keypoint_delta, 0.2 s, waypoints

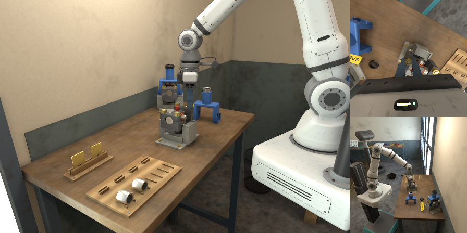R 50 274 845, 0 100 0, -8 0 -100, 16. Base. Camera 407, -1 36 93, 100 2 0

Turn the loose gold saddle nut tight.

R500501500501500515499500485 B500500500
